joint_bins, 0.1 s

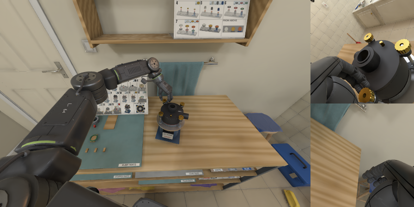R joints 28 104 -4 120 96 -72 30, 419 -385 383, 0 0 -100, 100 0 0, 81, tips 13 -10 103, 18 89 104, 3 90 105, -11 90 102, -24 88 86. L joints 93 29 -95 61 130 -78 -77, 584 115 228, 0 0 -100, 23 97 0, 21, tips 12 -22 104, 20 -55 105, 5 -56 105, -8 -36 47, -18 -35 43. Torso joints 719. Base. Head 18 42. Camera 133 25 616, 71 23 -67, 31 -95 0

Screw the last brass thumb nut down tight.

128 128 128 128 128 128 128 255 128 128 128 128 128 128 128 128 128 128 128 128 128 128 128 128 128 128 128 128 128 128 79 128 130 128 128 128 128 128 128 128 128 128 128 128 128 128 128 128 128 128 128 128
